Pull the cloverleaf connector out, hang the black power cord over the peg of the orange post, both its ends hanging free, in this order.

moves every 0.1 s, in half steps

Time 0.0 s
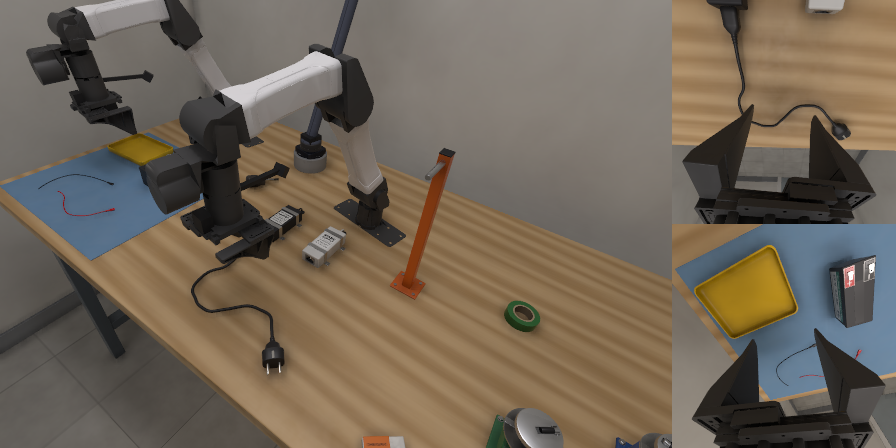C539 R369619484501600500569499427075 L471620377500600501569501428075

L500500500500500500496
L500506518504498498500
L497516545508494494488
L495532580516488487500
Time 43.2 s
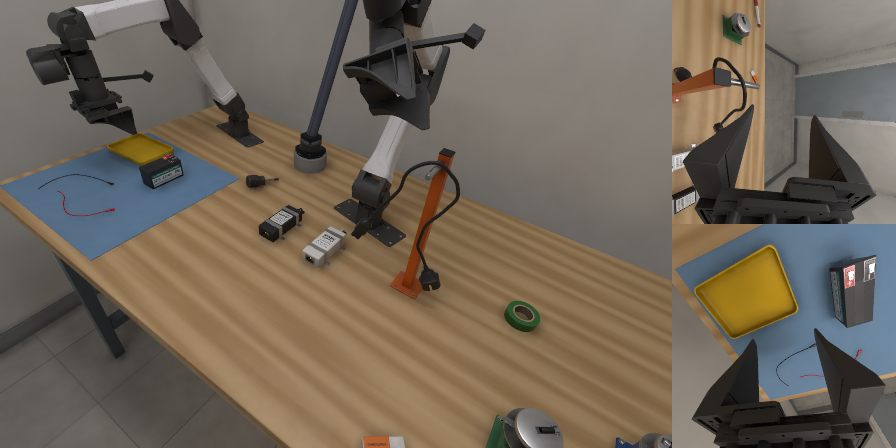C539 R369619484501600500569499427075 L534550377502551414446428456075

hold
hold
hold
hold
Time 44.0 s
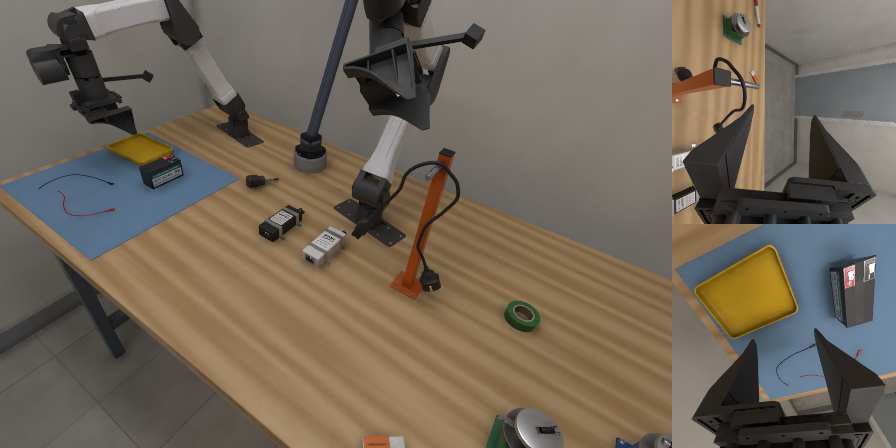C539 R369619484501600500569499427075 L534550377502551414446428457075

hold
hold
hold
hold
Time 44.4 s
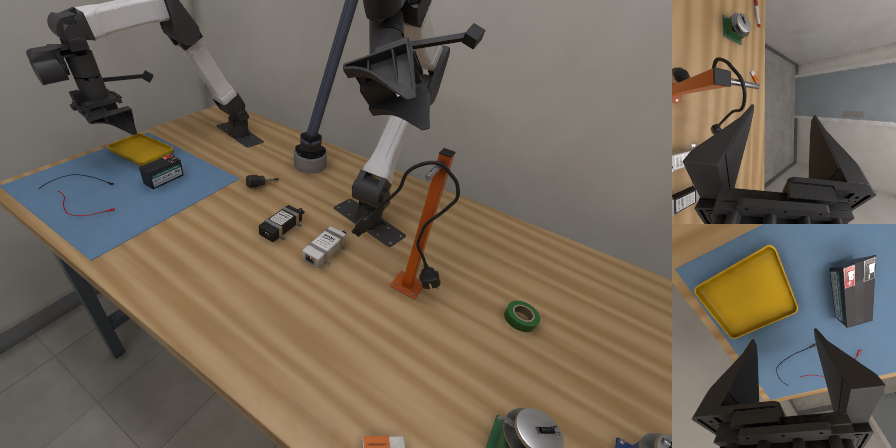C539 R369619484501600500569499427075 L534550377502551414446428457075

hold
hold
hold
hold
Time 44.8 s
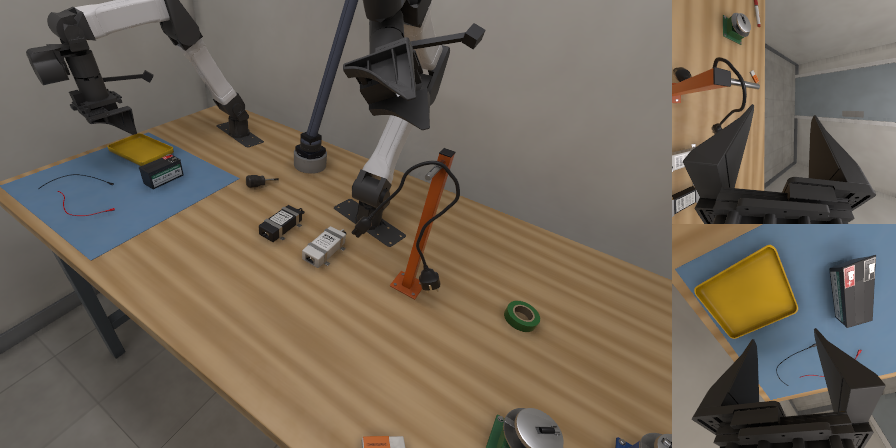C539 R369619484501600500569499427075 L534550377502551414446428457075

hold
hold
hold
hold
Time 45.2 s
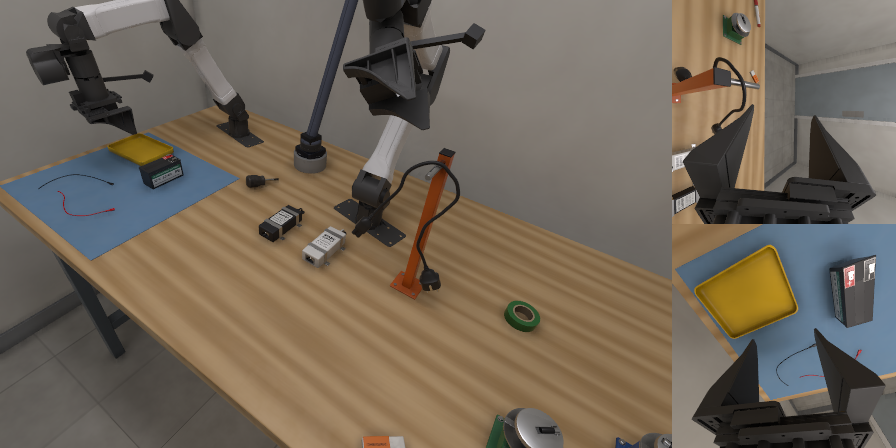C539 R369619484501600500569499427075 L534550377502551414446428457075

hold
hold
hold
hold
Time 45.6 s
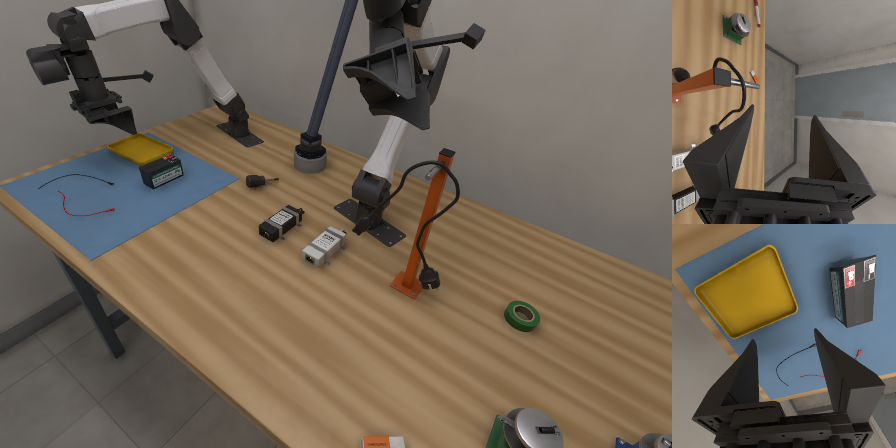C539 R369619484501600500569499427075 L534550377502551414446428457075

hold
hold
hold
hold
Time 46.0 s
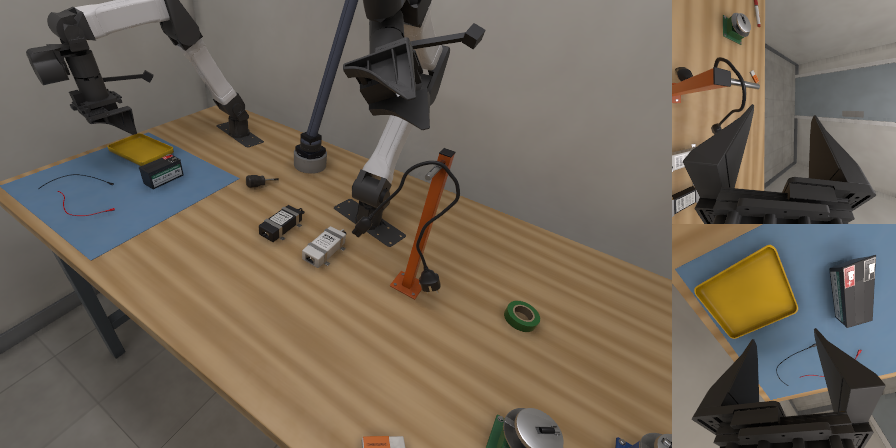C539 R369619484501600500569499427075 L534550377502551414446428457075

hold
hold
hold
hold
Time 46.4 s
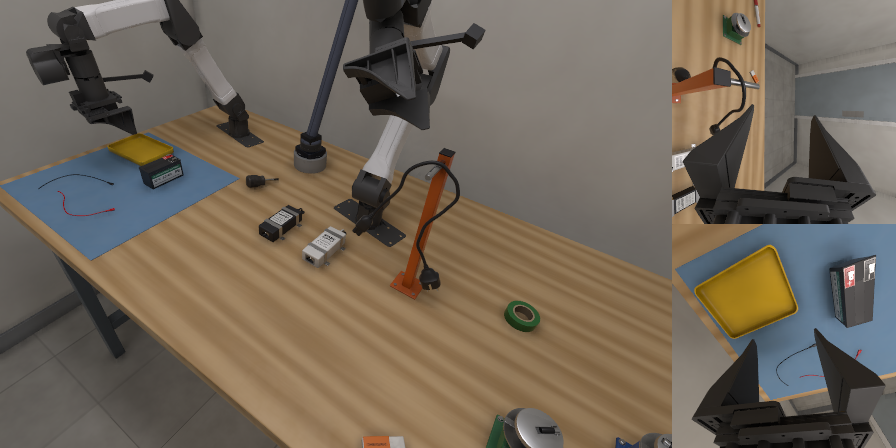C539 R369619484501600500569499427075 L534550377502551414446428457075

hold
hold
hold
hold
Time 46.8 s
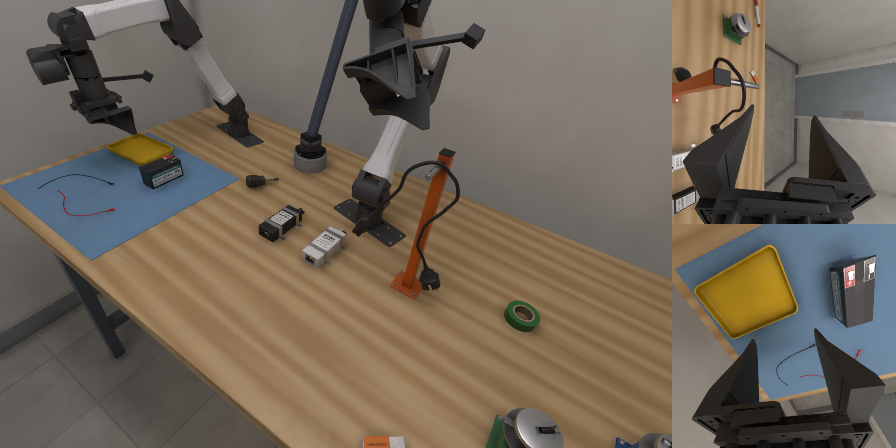C539 R369619484501600500569499427075 L534550377502551414446428457075

done
